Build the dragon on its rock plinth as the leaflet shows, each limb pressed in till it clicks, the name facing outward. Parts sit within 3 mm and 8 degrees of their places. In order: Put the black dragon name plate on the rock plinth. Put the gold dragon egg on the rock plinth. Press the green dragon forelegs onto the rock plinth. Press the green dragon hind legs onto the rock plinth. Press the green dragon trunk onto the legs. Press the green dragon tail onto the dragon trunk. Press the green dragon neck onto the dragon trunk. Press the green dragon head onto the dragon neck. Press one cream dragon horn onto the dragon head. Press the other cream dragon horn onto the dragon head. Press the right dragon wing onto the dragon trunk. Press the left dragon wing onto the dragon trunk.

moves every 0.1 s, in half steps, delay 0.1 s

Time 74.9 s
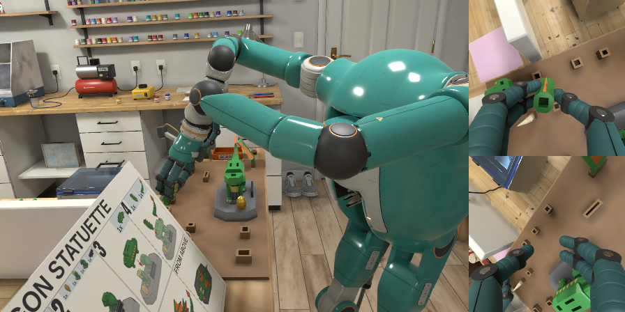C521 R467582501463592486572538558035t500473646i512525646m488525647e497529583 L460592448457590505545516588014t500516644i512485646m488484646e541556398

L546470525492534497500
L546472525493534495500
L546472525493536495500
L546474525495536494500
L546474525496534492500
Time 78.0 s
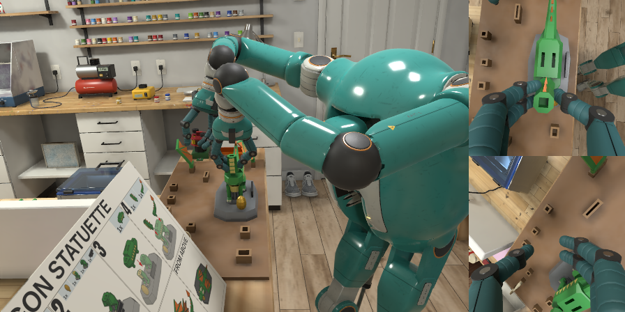C521 R467582501463592486572538558035t500473646i512525646m488525647e497529583 L495587467496593537600505499014t500516644i512485646m488484646e544558393

hold
hold
hold
L500508500t500476488i500522490m500523489
L500516500
L500520500
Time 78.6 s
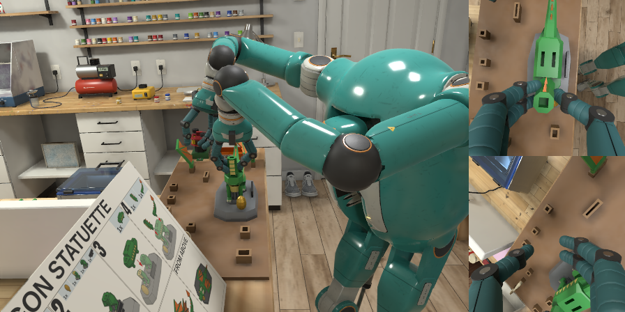C521 R467582501463592486572538558035t500473646i512525646m488525647e497529583 L495588467496593537600505499014t500516644i512485646m488484646e545559393

L500518500
L500522500
L500524500
L500524500t500474487i500521491m500521491
L500522500
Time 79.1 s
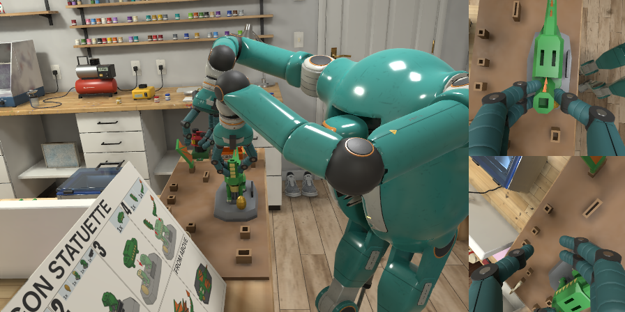C521 R467582501463592486572538558035t500473646i512525646m488525647e497529583 L495590467495592538600506499014t500516644i512485646m488484646e545561392

L500512500
L500504500
L500500500
L500498500
L500498500
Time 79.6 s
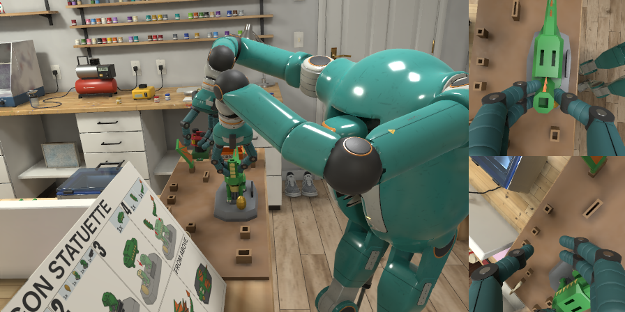C521 R467582501463592486572538558035t500473646i512525646m488525647e497529583 L495589467496593538600505499014t500515644i512484646m488484646e545560392

L500498500
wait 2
Rt500492500i500509500m500509500 Lt500486494i500511496m500511496
Rt500486500i500514500m500514500 L500500500t500500499i500501500m500501500
Lt500501500i500499500m500499500
R498502496499502502500 L500498500t500502500i500497500m500498500
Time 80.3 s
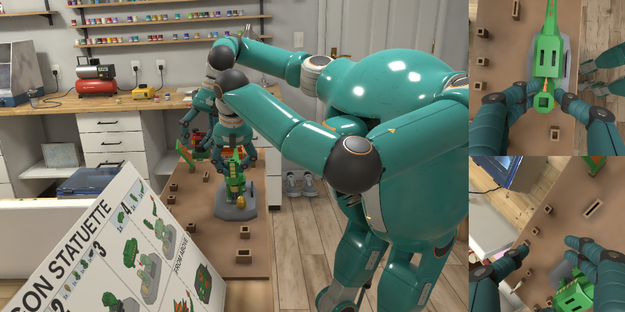C521 R467581501463592486572538558054t500464646i512535646m488535647e497529583 L495589467496593537600505499017t500517644i512483647m488483647e545560392

R491504474490512500500 L500480493t500503500i500496500m500497500
R484508450482522497500 L500460483t500508501i500492500m500492500
R476510424479526495500m500501500 L503450475494494505500i500493500m500492500
R468512406481524492500 L508452471487484511500t500506501m500495500
R467514398483522490500 L519464467484478513500
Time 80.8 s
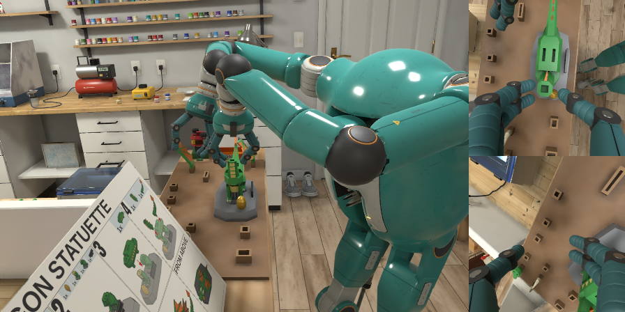C521 R463583488462590480581543541062t500459646i512539646m488539647e491532576 L495581463492594534600508502033t500525645i512475647m488474647e545555391

R467514398482520487500 L529480462482476514500
R468514399483518486500 L537494455484474516500
R467514398484518484500e473518410 L543500447487474515500e532498454
R468516396487518481500 L550506440488472514500
R467518398488516479500 L557510433489470512500
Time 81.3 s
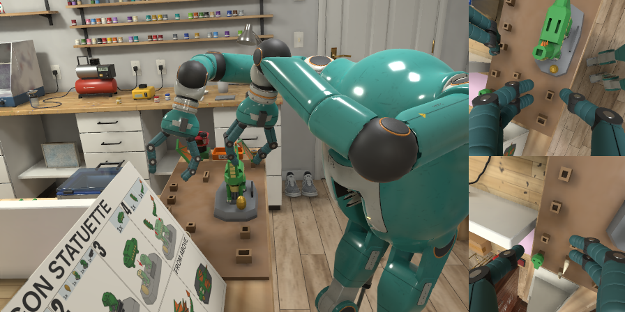C521 R454587460471592473592535519063t500459646i512539646m488539647e481539552 L504577450472595517594524523035t500527645i512474647m488474647e552550380

R468518399485518477500 L560510430490470510500
R469522405485518472500 L561514428494470508500
R473528420488518469500 L561516428497470505500
R479534433489518470500 L559516431498468503500
R486544451492514477500 L545512446502468501500
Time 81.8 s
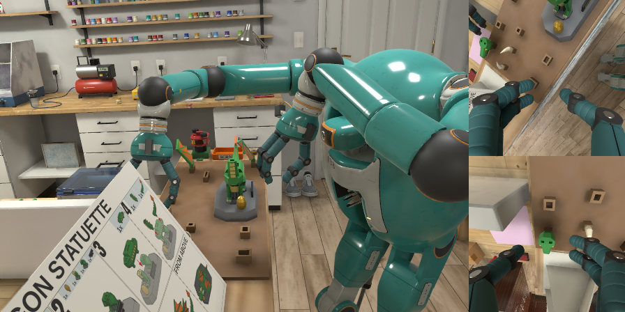C521 R446594435490593465599510500063t500459646i512539646m488539647e479546526 L520580430461592501581534547035t500527645i512474647m488474647e568550365

R492548467493508485500 L531508463504470498500
R494534484496504492500 L517506480502480497500
R498514496 L506502495
R498502499
L500500500
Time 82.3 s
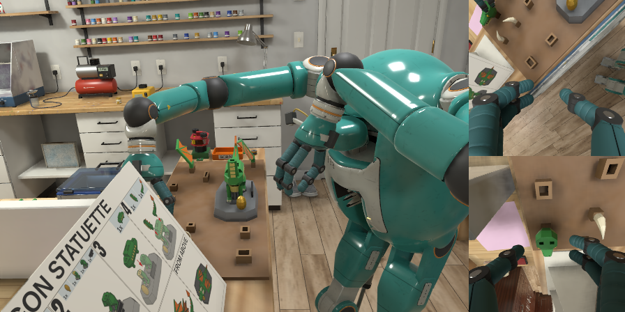C521 R445602429498593462600500494063t500459646i512539646m488539647e481552516 L526582423462592496571533562036t500527645i512474647m488474647e577550360

hold
hold
R500518490502502501500t500504500i500496500m500496500
R500536483t500505500i500495500m500495500
R500540483t500505500i500495500m500495500
R499530487t500505500i500495500m500495500
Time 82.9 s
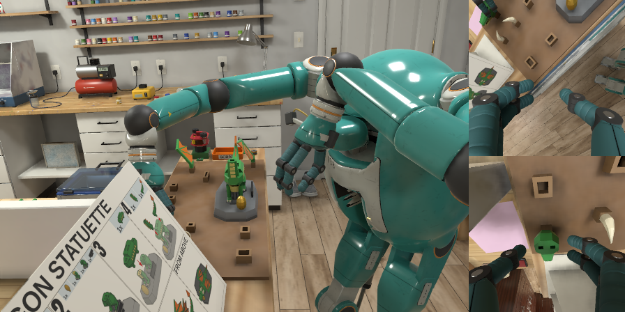C521 R445607426498593463600500494056t500463646i512535646m488536647e482554514 L526582423462592496572532562036t500527645i512474647m488474647e577550360

R497516493t500505500i500495500m500495500
Rt500505500i500495500m500495500
R500500500t500506500i500495500m500495500
Rt500506500i500495500m500495500
Rt500506500i500495500m500495500
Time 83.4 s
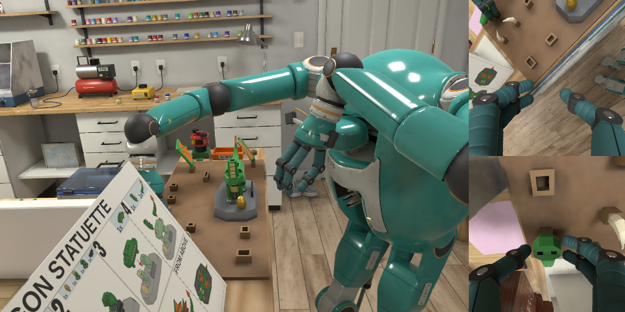C521 R445610425497593463600500494041t500471646i512529646m488529647e483556512 L526582423462592496572532562036t500527645i512474647m488474647e577550360

Rt500506500i500495500m500495500
Rt500501500i500499500m500495500
Rt500502499m500499500
Rt500513496i500491498m500492498
Rt500524491i500483495m500484495
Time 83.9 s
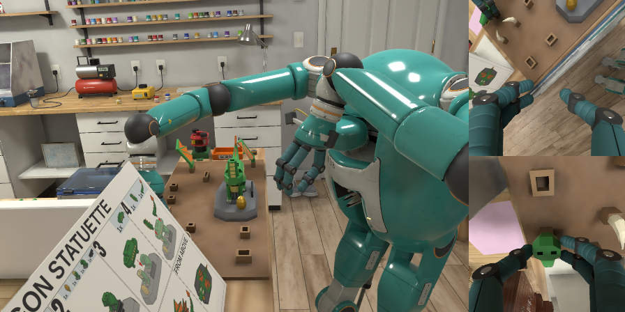C521 R445610425497593463600500494034t500474646i512526647m488525647e483556512 L526582423462592496572532562036t500527645i512474647m488474647e577550360

Rm500483494
R500498500i500482494m500483494
R500488500
R501472498502500501500
R508456503503502510500
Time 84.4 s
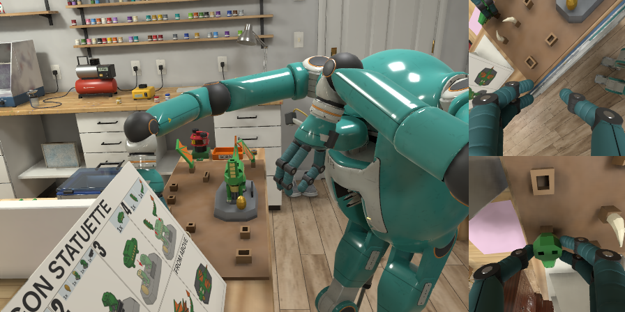C521 R444608425497593463600500494031t500477645i512525646m488524646e483556512 L526582423462592496572532562036t500527645i512474647m488474647e577550360

R517446510503502517500
R536440528503504520500
R553438543504504518500
R562440551504502515500t500522491i500481494m500482494
R562444554502502511500t500525489i500479493m500480493
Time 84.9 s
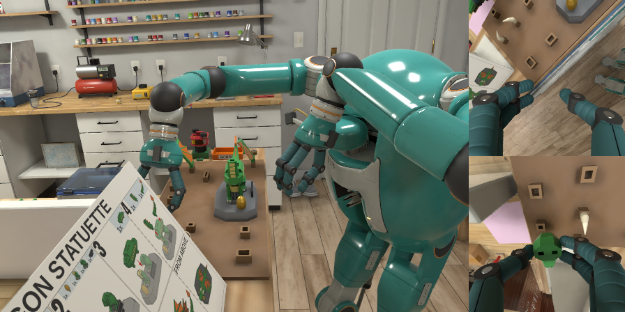C521 R453593431482592466598516491031t500477645i512525646m488524646e480546522 L526582423462592496572532562036t500527645i512474647m488474647e577550360

R563448557500502507500t500528487i500477492m500478492
R564450558500500503500t500529487i500476492m500477492
R566450559i500476491
R564452558
R564454558498498496500
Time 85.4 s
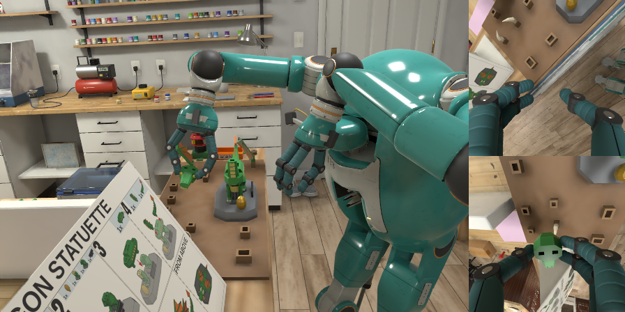C521 R470579447476591466597522490030t500477645i512525646m488524646e479537539 L526582423462592496572532562036t500527645i512474647m488474647e577550360

R565456561497498493500
R564458562496498488500e516472560
R563464560496496482500
R555482551495494477500
R539508538494494474500
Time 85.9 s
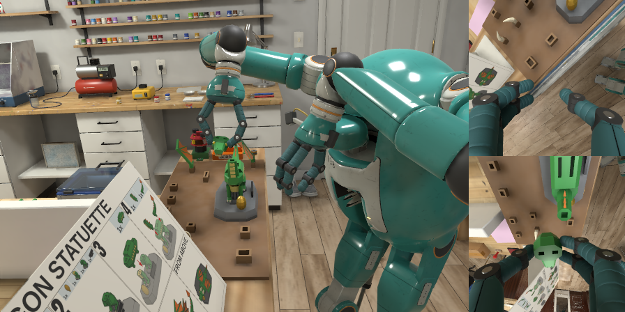C521 R488568463485591462599512492030t500477645i512525646m488524646e483530555 L526582423462592496572532562036t500527645i512474647m488474647e577550360

R521522519495496479500
R507526507t500526489i500477492m500479492
R502518501498498496500t500520493i500482495m500484495
hold
R500502500
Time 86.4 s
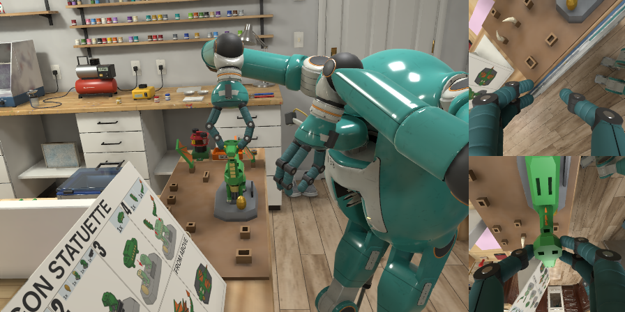C521 R492573466497591458600500494030t500477645i512525646m488524646e485534563 L526582423462592496572532562036t500527645i512474647m488474647e577550360

Rt500521492
hold
hold
R500502497502502497500
R499504494503506495500
R498506496503504495500
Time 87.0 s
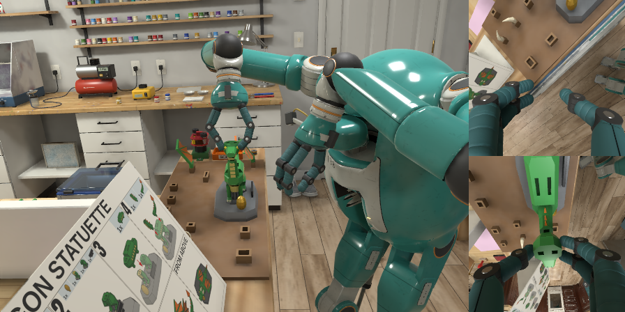C521 R492573466498591459600499493031t500477645i512525646m488524646e485534563 L526582423462592496572532562036t500527645i512474647m488474647e577550360

R498508499
R500510500500500500500
R502512501
R502514501
R500514500t500522491i500481494m500483494
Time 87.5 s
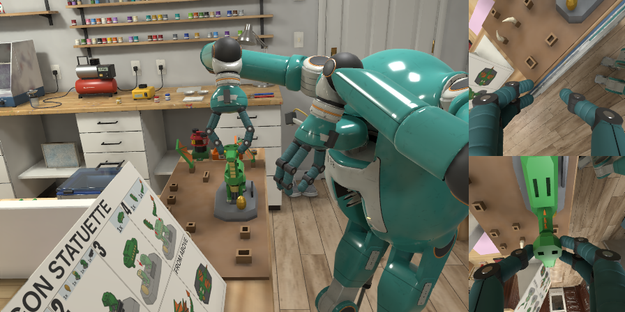C521 R492576466499592460600498492031t500477645i512525646m488524646e484535562 L526582423462592496572532562036t500527645i512474647m488474647e577550360

Rt500525490i500479493m500480493
Rt500528488i500477492m500478492
Rt500529487i500476491m500477491
hold
hold
R500508500
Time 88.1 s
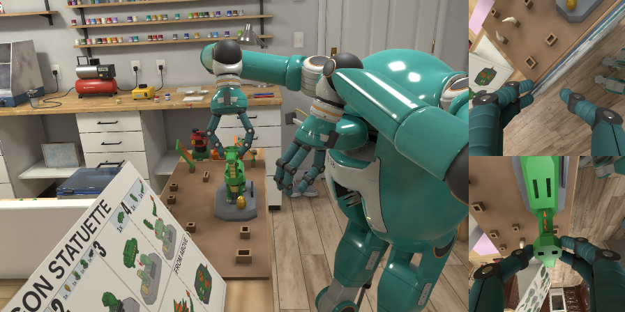C521 R492577466499592460600498492030t500477645i512525646m488523646e484536562 L526582423462592496572532562036t500527645i512474647m488474647e577550360

R500510500498500499500
R500514500
R500518500
R502522501
R500522500
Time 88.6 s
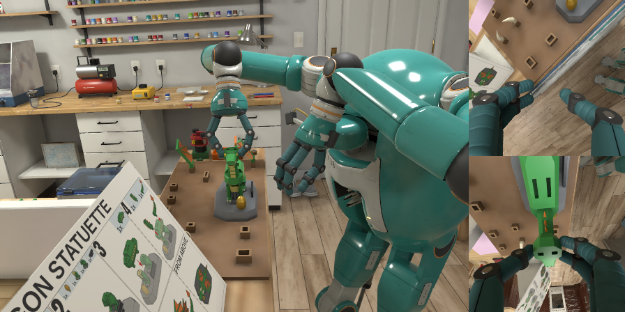C521 R492578466499591459600498492030t500477645i512525646m488523646e484536563 L526582423462592496572532562036t500527645i512474647m488474647e577550360

hold
R500514500
R500508500
R500502500
R500500500
R500498500
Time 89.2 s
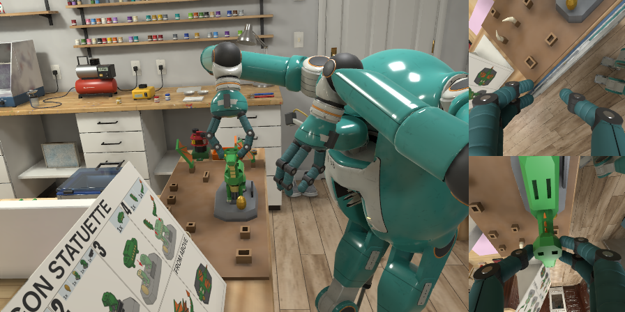C521 R492578466499591459600497492030t500477645i512525646m488523646e484537563 L526582423462592496572532562036t500527645i512474647m488474647e577550360

hold
Rt500523491i500480494m500482495
Rt500520493i500483495m500485496
Rm500485495
Rt500516495i500486496m500488496
R500500500500502500500t500506498i500495499m500496499
Rt500499500i500501500m500501500
Rt500498500i500502500m500502500
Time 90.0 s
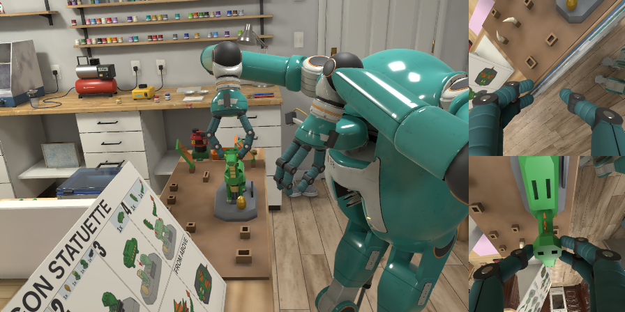C521 R492578466499591459600497491032t500475646i512525646m488524646e484536563 L526582423462592496572533562036t500527645i512474647m488474647e577550360

R499496502t500498500i500503500m500503500
R499476512t500497500i500504500m500504500
R499458519500504500500t500491500i500508500m500508500
R497454508500516503500i500505500
R491462489503528507500
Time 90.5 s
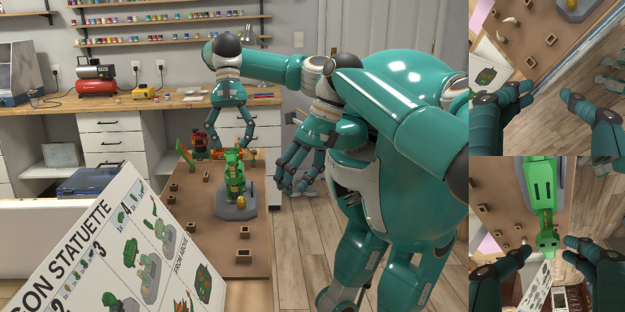C521 R492572468497591459599498488046t500469646i512532646m488531647e485534565 L526582423462592496572532562036t500527645i512474647m488474647e577550360

R482480460506534509500i500501500
R476496434510536507500e480478407
R470506418513534506500
R468512411514534505500
R468520411518534503500
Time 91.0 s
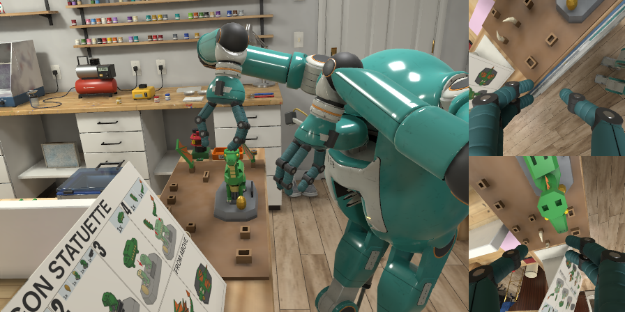C521 R485568453480593470591506458052t500465646i512534646m488534647e482528546 L526582423462592496572532562036t500527645i512474647m488474647e577550360

R468524414520532502500
R470530418520530502500
R471534423522528503500
R473538432522528503500
R477544439525528503500
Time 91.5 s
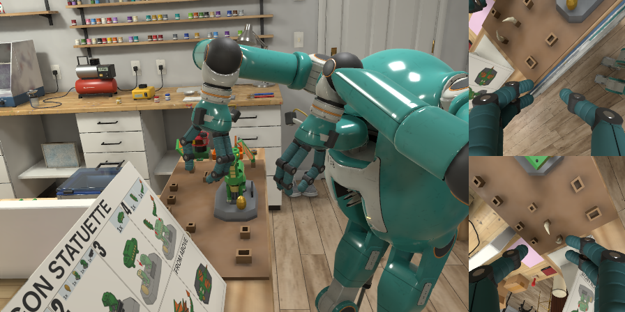C521 R477576432474596497575518436052t500465646i512534646m488534647e485528511 L526582423462592496572532562036t500527645i512474647m488474647e577550360

R479552451526526501500
R481556462528524502500
R483562476527522504500
R486566485524518505500
R487566501519514504500
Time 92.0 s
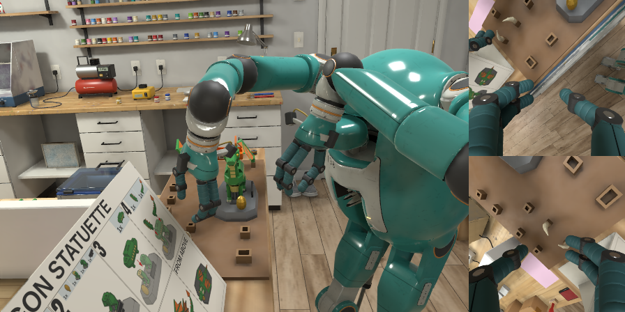C521 R472590422475593527558536427052t500465646i512534646m488534647e501535482 L526582423462592496572532562036t500527645i512474647m488474647e577550360

R490562517513510502500
R491548520509506501500
R495526511504504501500
hold
hold
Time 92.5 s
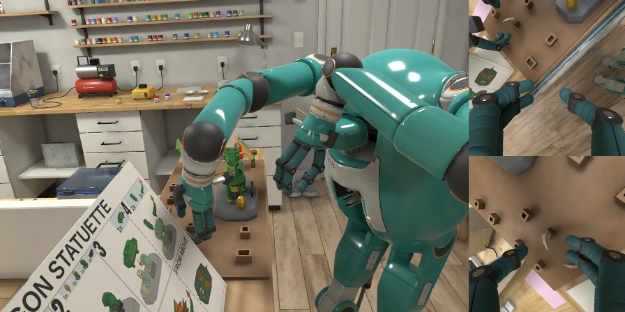C521 R470602426476590537552544427052t500465646i512534646m488534647e507545474 L526582423462592496572532562036t500527645i512474647m488474647e577550360

R500500500
hold
Rt500501500i500499500m500499500
R497510508t500505500i500495500m500495500
R494524523499500502500
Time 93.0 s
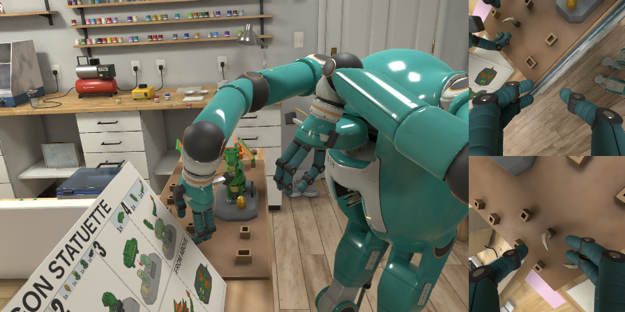C521 R470602426476590537552544427051t500465646i512533646m488533647e507545474 L526582423462592496572532562036t500527645i512474647m488474647e577550360

R492530529t500505500i500495500m500495500
R493528524498502499500t500505500i500495500m500495500
R495518514t500505500i500495500m500495500
R498508506500500500500t500505500i500495500m500495500
Rt500505500i500495500m500495500
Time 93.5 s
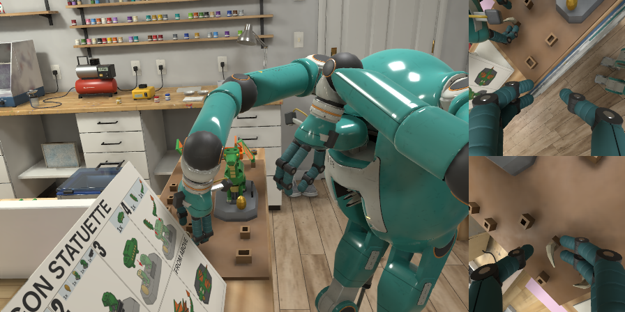C521 R468609431476590537551544426033t500474646i512525646m488525647e500547481 L526582423462592496572532562036t500527645i512474647m488474647e577550360

R500500500t500505500i500495500m500495500
Rt500505500i500495500m500495500
Rt500505500i500495500m500495500
Rt500505500i500495500m500495500
Rt500505500i500495500m500495500
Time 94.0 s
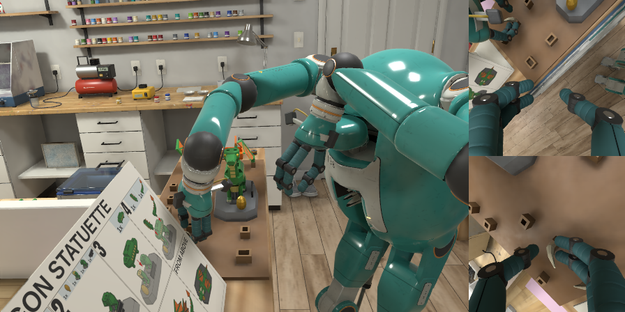C521 R468609431476590537551544426020t500481646i512518646m488518647e500547481 L526582423462592496572532562036t500527645i512474647m488474647e577550360

Rt500505500i500495500m500495500
Rt500505500i500495500m500495500
Rt500505500i500495500m500495500
Rt500505500i500495500m500500499
Rt500505500i500495500m500501500
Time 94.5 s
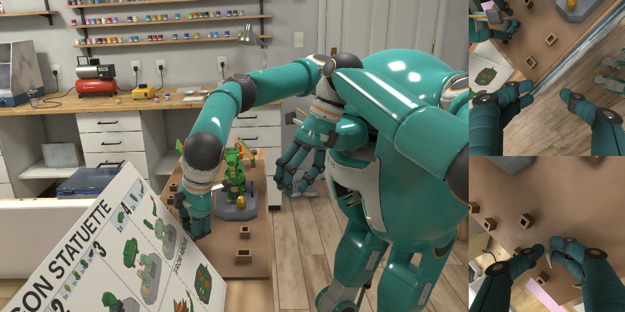C521 R468609431476590537551544426006t500489646i512511647m488513647e500547481 L526582423462592496572532562036t500527645i512474647m488474647e577550360

Rt500505500i500495500
Rt500501500i500499500m500499500
Rt500503498i500499499m500496499
Rt500505497i500497498m500493498
hold
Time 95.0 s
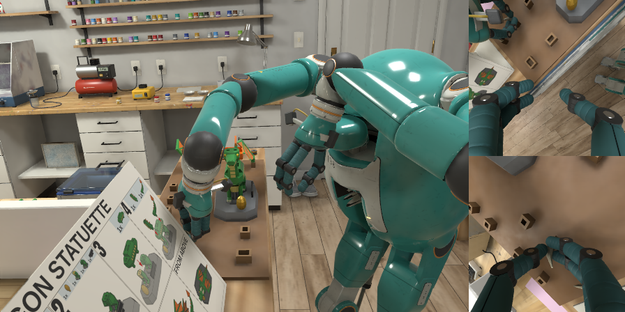C521 R468609431476590537551544426000t500493645i512506646m488514647e500547481 L526582423462592496572532562036t500527645i512474647m488474647e577550360

Rt500503498m500495498
Rt500503499
hold
Rm500495498
Rt500504498
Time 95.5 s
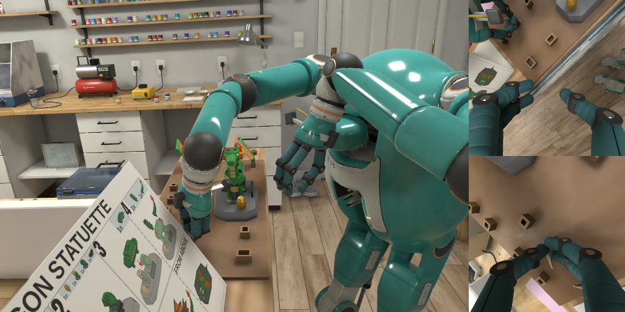C521 R468609431476590537551544426000t500493645i512505645m488513647e500547481 L526582423462592496572532562036t500527645i512474647m488474647e577550360

R500492500
R500476500m500494498
R502458501497492498500
R503444502493478495500
R501436506493470493500i500498500
R503438507493466493500t500504498
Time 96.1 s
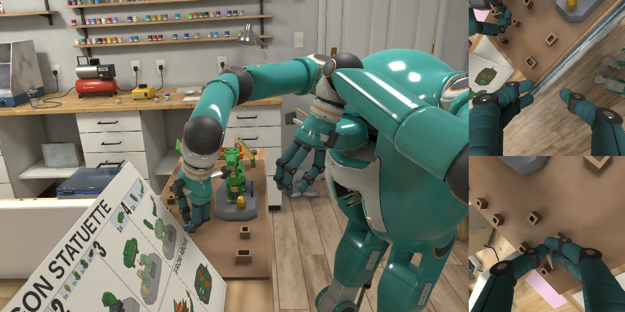C521 R468600431475591533557541429000t500494645i512505645m488513647e497541485 L526582423462592496572532562036t500527645i512474647m488474647e577550360

R506442509493464493500i500498499
R507448510493464493500
R507452510492464494500
R508456513493464495500
R510460514495464497500
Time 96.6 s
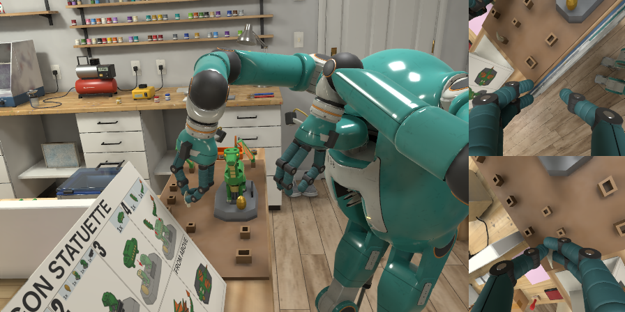C521 R470585433472594517580533450000t500494645i512504645m488513647e490531498 L526582423462592496572532562036t500527645i512474647m488474647e577550360

R510464517496464495500
R510466517495464497500
R510468517497462498500
R513470516497462498500
R512474518497464498500
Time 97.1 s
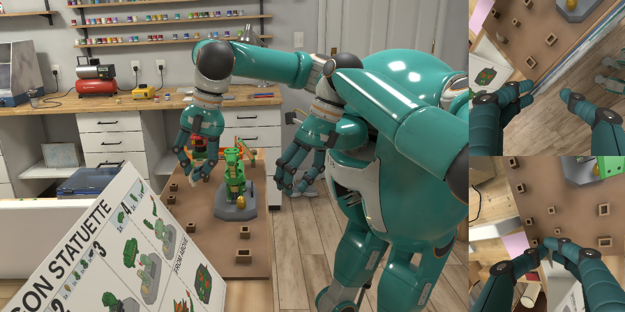C521 R473575437471596503594529480000t500494645i512504645m488513647e486526510 L526582423462592496572532562036t500527645i512474647m488474647e577550360

R513476519498464499500
R512476521498462499500
R512478521497462500500
R513480519497462500500
R515482520500462500500
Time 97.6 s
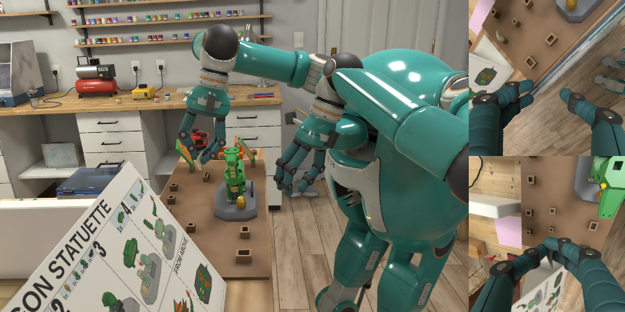C521 R476569442473596490595528513000t500494645i512504645m488513647e484524521 L526582423462592496572532562036t500527645i512474647m488474647e577550360

R514484522500464500500
R514484522499464502500
R514484522499462502500
R514486522499462502500
R515488520499464502500t500504499m500493498
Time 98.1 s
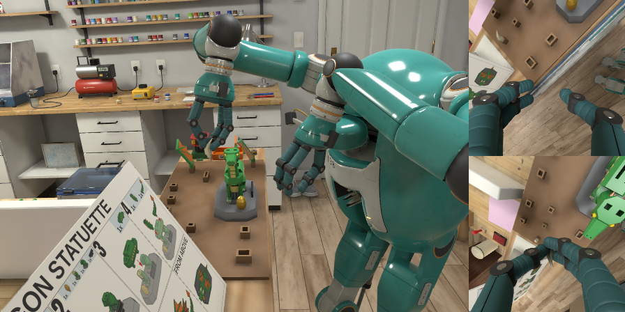C521 R480564448477595480584530545000t500494645i512504645m488513647e483524531 L526582423462592496572532562036t500527645i512474647m488474647e577550360

R515488520499464502500
R512488521499462502500
R514490522500462503500
R514492522499462504500
R512492521498462503500
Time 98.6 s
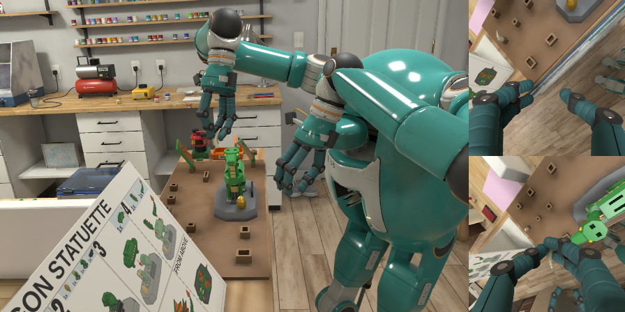C521 R484561453483595472562532571000t500494645i512504645m488513647e482525540 L526582423462592496572532562036t500527645i512474647m488474647e577550360

R513494519499462502500
R513494519500464503500
R512494521500464503500e504500530
R512496518499462502500
R512498518499462502500
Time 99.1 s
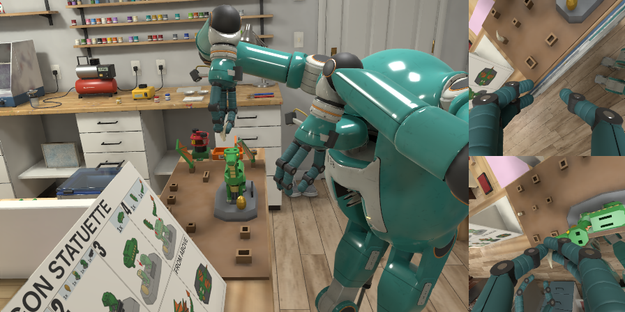C521 R488559458491594467533534588000t500494645i512504645m488513647e483526548 L526582423462592496572532562036t500527645i512474647m488474647e577550360

R510498517498462503500
R510498517496464502500
R508500516497464500500
R508502516497462500500
R508504513497462500500
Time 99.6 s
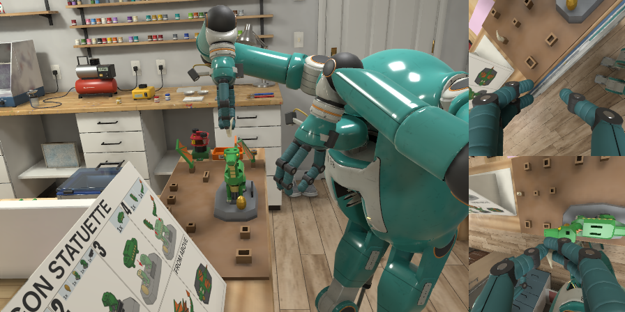C521 R491558463502593463499537593000t500494645i512504645m488513647e483529554 L526582423462592496572532562036t500527645i512474647m488474647e577550360

R506504512496462502500
R506504509496462502500
R506508509496464499500
R504512508496464499500
R501516506494462498500
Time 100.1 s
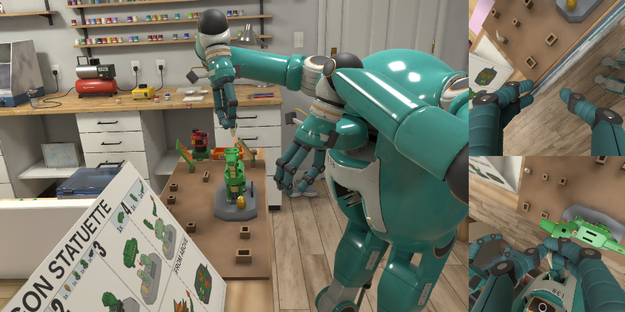C521 R493560466514592463467540585000t500494645i512504645m488513647e483534557 L526582423462592496572532562036t500527645i512474647m488474647e577550360

R500522503496470499500
R502526501496480499500
R501522498498490499500
R500512500500496500500
hold
